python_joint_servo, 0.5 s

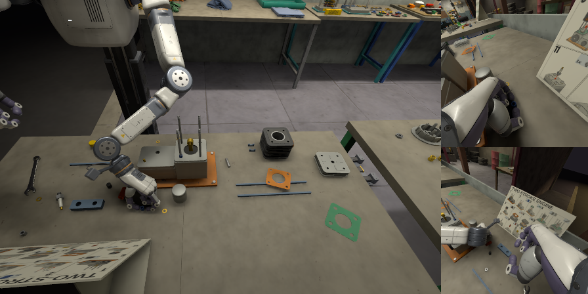R joints 75 45 -76 108 71 -55 53, 551 -57 275, -14 39 -91, 94 34 0, 10, tips 18 30 106, 18 65 108, 6 44 74, -10 40 66, -22 39 59. L joints 45 16 -64 64 3 -83 137, 665 198 -4, 42 -7 -91, -17 -98 -1, 9, tips 18 -30 106, 18 -64 108, 6 -44 74, -10 -40 66, -22 -39 60. Torso joints 730. Base. Camera 993 387 626, -69 9 -72, 8 100 5
right.servo_j([1.315, 0.783, -1.321, 1.887, 1.239, -0.952, 0.917])
right.gripper.move(0.010)
right.move_thumb(0.018, 0.030, 0.106)
right.move_index(0.018, 0.065, 0.108)
right.move_middle(0.006, 0.044, 0.074)
right.move_ring(-0.010, 0.040, 0.066)
right.move_little(-0.022, 0.039, 0.059)
left.servo_j([0.777, 0.288, -1.116, 1.109, 0.052, -1.456, 2.383])
left.gripper.move(0.009)
left.move_thumb(0.018, -0.030, 0.106)
left.move_index(0.018, -0.064, 0.108)
left.move_middle(0.006, -0.044, 0.074)
left.move_ring(-0.010, -0.040, 0.066)
left.move_little(-0.022, -0.039, 0.060)
torso.move(0.730)
base.move(0.000, 0.000, 0.000)

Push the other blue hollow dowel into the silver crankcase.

right.gripper.move(0.009)
right.move_index(0.018, 0.064, 0.108)
right.move_little(-0.022, 0.040, 0.059)
left.servo_j([0.778, 0.291, -1.113, 1.118, 0.053, -1.466, 2.379])
left.gripper.move(0.000)
left.move_thumb(0.018, -0.034, 0.106)
left.move_index(0.019, -0.056, 0.108)
left.move_ring(-0.010, -0.040, 0.067)
left.move_little(-0.021, -0.039, 0.060)
